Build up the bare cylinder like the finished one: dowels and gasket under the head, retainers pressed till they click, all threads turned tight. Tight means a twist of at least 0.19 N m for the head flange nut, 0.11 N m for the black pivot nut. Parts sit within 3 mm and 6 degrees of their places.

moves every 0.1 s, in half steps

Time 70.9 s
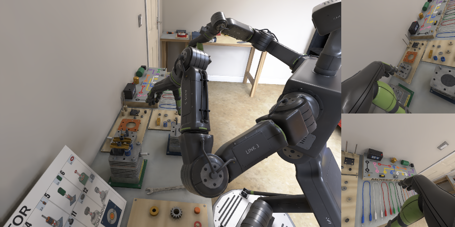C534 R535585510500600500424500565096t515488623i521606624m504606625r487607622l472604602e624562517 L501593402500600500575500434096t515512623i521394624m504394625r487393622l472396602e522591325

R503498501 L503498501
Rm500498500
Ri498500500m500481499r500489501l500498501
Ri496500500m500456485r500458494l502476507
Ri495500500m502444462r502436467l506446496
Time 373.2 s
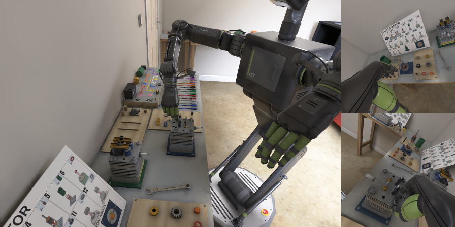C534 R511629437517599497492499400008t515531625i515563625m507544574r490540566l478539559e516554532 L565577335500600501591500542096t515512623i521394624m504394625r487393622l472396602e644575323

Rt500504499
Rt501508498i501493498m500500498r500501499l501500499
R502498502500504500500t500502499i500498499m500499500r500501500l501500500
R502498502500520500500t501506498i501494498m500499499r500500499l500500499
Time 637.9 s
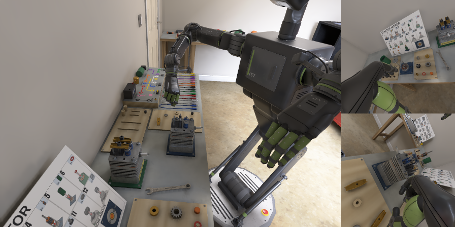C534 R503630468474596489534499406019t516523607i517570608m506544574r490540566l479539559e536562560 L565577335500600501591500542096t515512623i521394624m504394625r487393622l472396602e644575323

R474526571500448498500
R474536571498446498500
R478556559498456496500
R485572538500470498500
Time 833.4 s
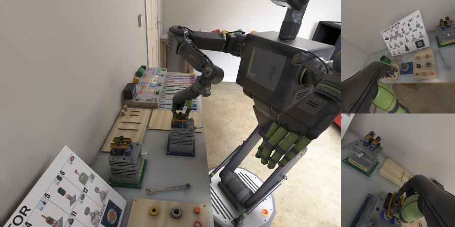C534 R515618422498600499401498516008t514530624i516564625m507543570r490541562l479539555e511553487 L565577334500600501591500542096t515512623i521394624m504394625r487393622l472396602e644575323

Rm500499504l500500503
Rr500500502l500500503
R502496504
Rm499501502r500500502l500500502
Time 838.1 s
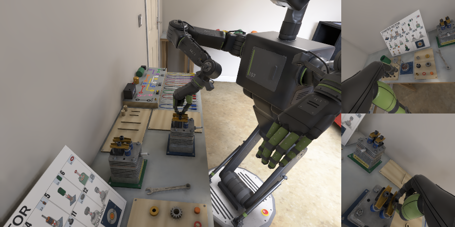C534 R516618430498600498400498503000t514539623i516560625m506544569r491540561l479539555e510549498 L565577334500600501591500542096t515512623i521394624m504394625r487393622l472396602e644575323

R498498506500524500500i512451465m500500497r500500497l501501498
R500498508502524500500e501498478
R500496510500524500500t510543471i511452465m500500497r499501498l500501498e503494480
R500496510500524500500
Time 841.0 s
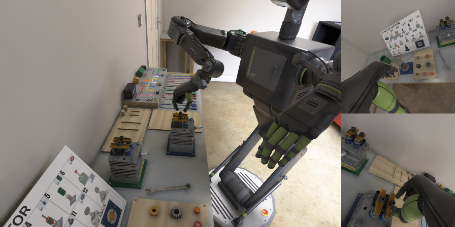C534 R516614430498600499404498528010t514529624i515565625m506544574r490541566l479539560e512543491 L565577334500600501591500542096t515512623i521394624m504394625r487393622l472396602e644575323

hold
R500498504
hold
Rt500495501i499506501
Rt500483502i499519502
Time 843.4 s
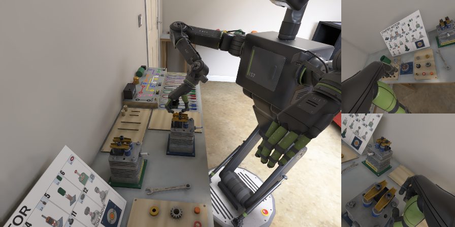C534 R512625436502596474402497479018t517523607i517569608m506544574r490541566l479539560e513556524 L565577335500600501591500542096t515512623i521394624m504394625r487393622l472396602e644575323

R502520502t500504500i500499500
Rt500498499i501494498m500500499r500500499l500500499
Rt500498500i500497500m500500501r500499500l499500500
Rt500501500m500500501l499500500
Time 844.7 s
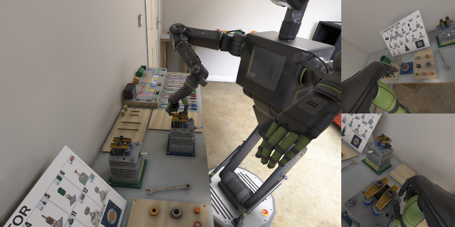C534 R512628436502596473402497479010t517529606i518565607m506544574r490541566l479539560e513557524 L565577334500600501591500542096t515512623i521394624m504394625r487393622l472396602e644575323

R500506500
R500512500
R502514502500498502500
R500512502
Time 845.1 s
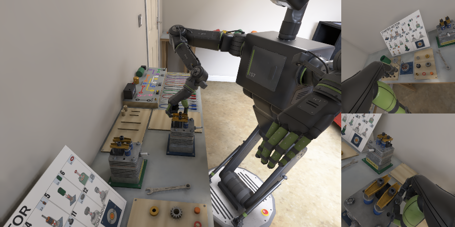C534 R512631436502596473402496479010t517529606i518565607m506544574r490541566l479539560e512559523 L565577334500600501591500542096t515512623i521394624m504394625r487393622l472396602e644575323

R500512502
R502512502
hold
hold
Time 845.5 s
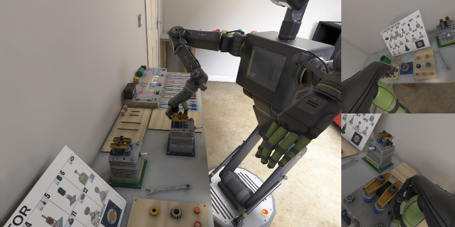C534 R512633436502596473402496479010t517529606i518565607m506544574r490541566l479539560e512561523 L565577334500600501591500542096t515512623i521394624m504394625r487393622l472396602e644575323

hold
R500498502
Rt500505500i500495500
R500498500
hold
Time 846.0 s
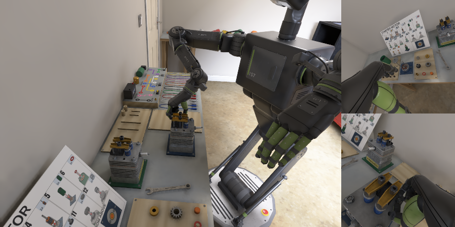C534 R512633436502596473402496479004t517533606i518561608m506544574r490541566l479539560e512561523 L565577334500600501591500542096t515512623i521394624m504394625r487393622l472396602e644575323

Rt500502500i500495500
Rt500497500
R502498502t501503497i501495497m500500499
Rt502516490i503485489m500500497r500500498l500500498
Rt504526482i506476480r500500497
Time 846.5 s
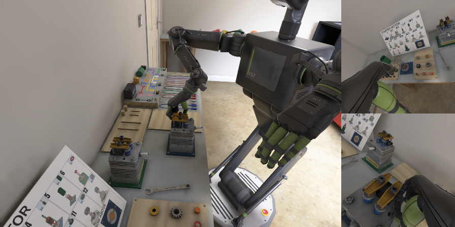C534 R512633436502596473402496479002t518535605i520559607m506544572r490541565l479539559e512561523 L565577334500600501591500542096t515512623i521394624m504394625r487393622l472396602e644575323

Rt504526483i506475480m500500497l501500497
R504498500500500500500t503525482i505475479m500500497r500500497
R502498502500506500500t504526481i506474478m500500497r500500497l501501497
R502498504500516500500i506473477m500500497
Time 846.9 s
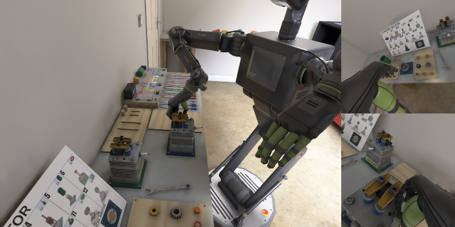C534 R512633436501596473402496482001t517536606i518559608m506544569r491540561l479540555e512561522 L565577334500600501591500542096t515512623i521394624m504394625r487393622l472396602e644575323

R502498506500524500500i507473477m500500497r500500497l500500498
R502500506500526500500m500500497l500500498e493504470
R502500508500526500500t505525480i506473476m500500497r499501497l500500498
R502500510500526500500
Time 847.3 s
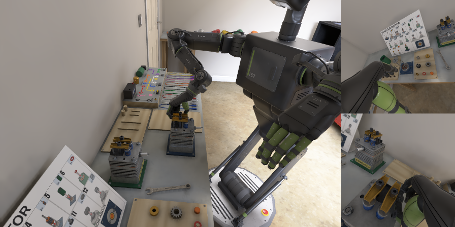C534 R512633435496596473400496500001t515536606i519560609m506544565r490541558l479540553e511562516 L565577334500600501591500542096t515512623i521394624m504394625r487393622l472396602e644575323

R502500512500520500500m500501498l500501498
hold
Rm500501498r500501499l500501499
hold
hold
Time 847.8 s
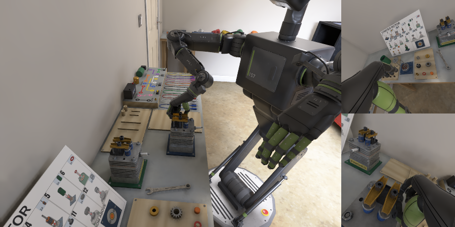C534 R512633435495596473400496505001t515536605i519560609m506545563r490542557l478541551e510563514 L565577334500600501591500542096t515512623i521394624m504394625r487393622l472396602e644575323

R502500512502508500500r500501499l500501499
R502500514502514500500
hold
hold
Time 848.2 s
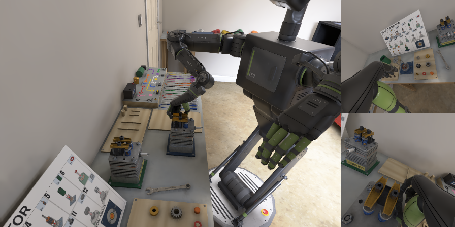C534 R512633435493596473401496511001t515536605i519560609m506545562r490543556l478542551e510564512 L565577334500600501591500542096t515512623i521394624m504394625r487393622l472396602e644575323

hold
R500500512t507521487i504477482
R500500508t502507496i501491495
Rt500499500i500501500
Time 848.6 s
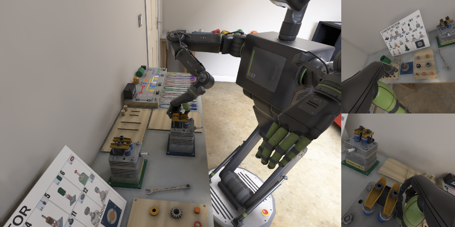C534 R512633435493596474401496511001t515536605i519560609m506545562r490543556l478542551e510564512 L565577334500600501591500542096t515512623i521394624m504394625r487393622l472396602e644575323

R500500506t500497500i500503500
Rt499495501i499506500
Rt501493502i499505499m500499505r500500503l500498504
Rt502495501i498503499m500499506r500499504l500499503
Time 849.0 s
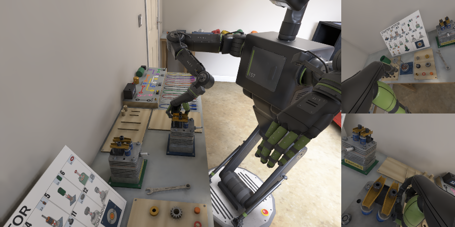C534 R512633436493596474401496512009t514531606i519565609m506545563r490543556l478542551e510564512 L565577335500600501591500542096t515512623i521394624m504394625r487393622l472396602e644575323

Rt503498500i499500499m500501507r500498507l501498506
Rm500500506r500498507l501499505
Rm500500505
Rt500499500i500501500m500499504r500500502l500499502
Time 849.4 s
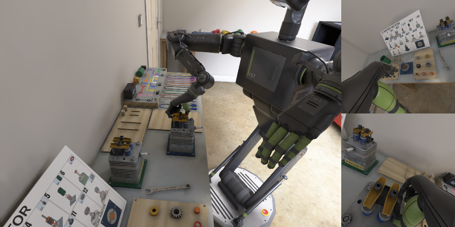C534 R512633436493596474401496512011t517529606i518565608m506544572r490540565l479539558e510564511 L565577334500600501591500542096t515512623i521394624m504394625r487393622l472396602e644575323

Rr500500501l500500501
Rr500500501l500500501
Rt500499500
R502496502
R502482502
R500464502e500474506
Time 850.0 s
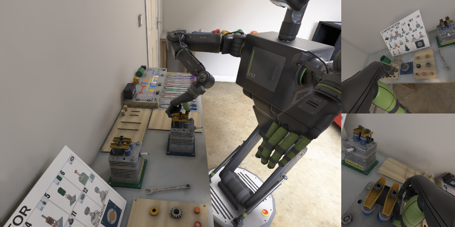C534 R512632436493596474401496511012t517528606i518566608m506544574r490540566l478539559e510563512 L565577334500600501591500542096t515512623i521394624m504394625r487393622l472396602e644575323

R500444504e502464510
R502434502500496500500e506458508
R508440492508476508500
R513454482517454515500
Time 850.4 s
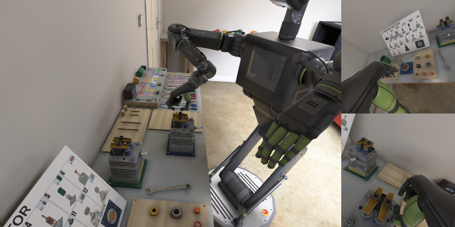C534 R512619435493597476400493504012t517528606i518566608m506544574r490540566l478539559e511554513 L565577334500600501591500542096t515512623i521394624m504394625r487393622l472396602e644575323

R517474475519442521500
R519488471521436523500e502474492
R521494473521436521500e504472492
R519494475521436521500e506474494
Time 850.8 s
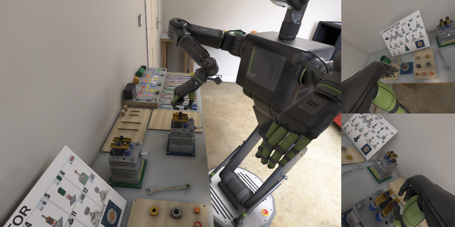C534 R516616429485598486412480457012t517528606i518566608m506544574r490540566l478539559e511548512 L565577334500600501591500542096t515512623i521394624m504394625r487393622l472396602e644575323

R519496475521436523500e504476498
R519494475521436523500e506474496
R521494475521436521500e506472496
R519494475521436521500e508468494
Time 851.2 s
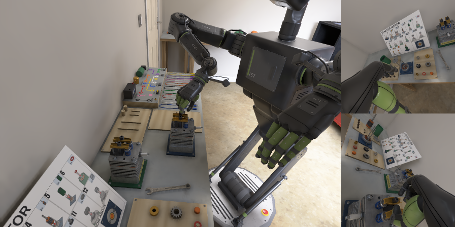C534 R520615424473596492447478418012t517528606i518566608m506544574r490540566l478539559e512542510 L565577334500600501591500542096t515512623i521394624m504394625r487393622l472396602e644575323

R519496475521436521500e510464490
R521496475521436523500e511460482
R519496477521436523500e513456478
R519502477519438521500e513460472
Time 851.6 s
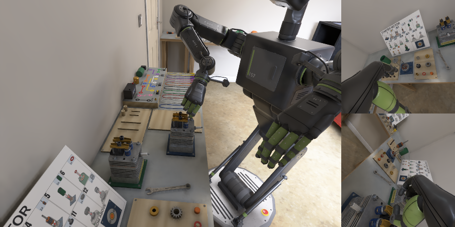C534 R523614418460591491495488401012t517528606i518566608m506544574r490540566l478539559e515533506 L565577334500600501591500542096t515512623i521394624m504394625r487393622l472396602e644575323

R513532484515454516500
R508560492508472510500
R504560500504488504500
R502544504
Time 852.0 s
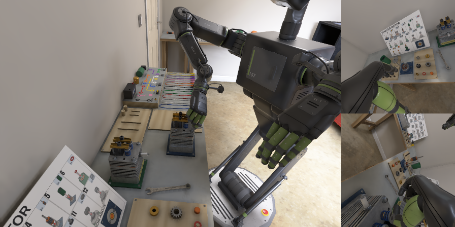C534 R525624415455589488520497402012t517528606i518566608m506544574r490540566l478539559e513538500 L565577334500600501591500542096t515512623i521394624m504394625r487393622l472396602e644575323

R500520502
R502504502
hold
hold
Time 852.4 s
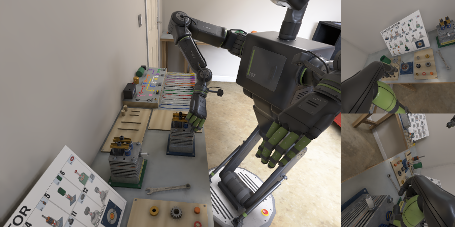C534 R525627415455588488519497402012t517528606i518566608m506544574r490540566l478539559e512541500 L565577334500600501591500542096t515512623i521394624m504394625r487393622l472396602e644575323

R500508502500500498500
R502514504
R500516504500498498500
R500514502
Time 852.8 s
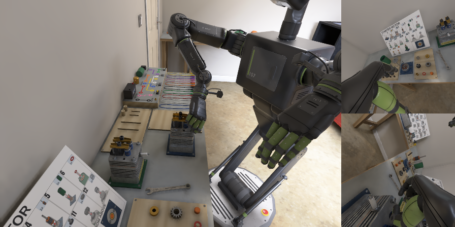C534 R525630415456589488520497402012t517528606i518566608m506544574r490540566l478539559e511543500 L565577334500600501591500542096t515512623i521394624m504394625r487393622l472396602e644575323

R500514502
R502512502
hold
hold
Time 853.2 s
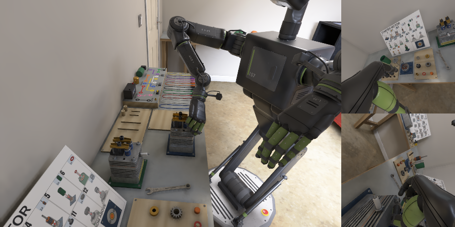C534 R526633415456589488520497402012t517528606i518566608m506544574r490540566l478539559e511546500 L565577334500600501591500542096t515512623i521394624m504394625r487393622l472396602e644575323

hold
Rt500505500i500495500
hold
Ri500495500
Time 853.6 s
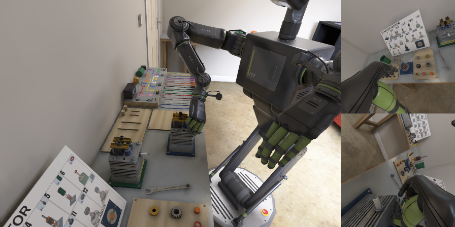C534 R526633415456589488520497402008t517531606i518563608m506544574r490540566l478539559e511546500 L565577334500600501591500542096t515512623i521394624m504394625r487393622l472396602e644575323

Ri500495500
Rt500501500i501495500
Rt500498500i501495500
R500500504i500499499
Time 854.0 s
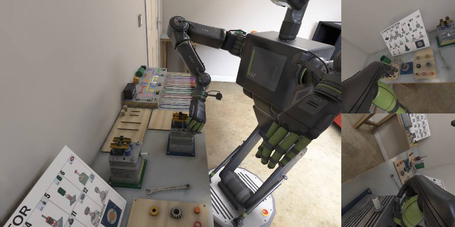C534 R526632414456589488520496402004t517532606i518559609m507544574r490540566l478539559e511546500 L565577334500600501591500542096t515512623i521394624m504394625r487393622l472396602e644575323

Rt501512494i502488492m500500499r500500499l501500499
Rt503524486i505478484m500500497r500500497l501500497
Rt504530479i507472476
Rt504528480m500500497r500500497
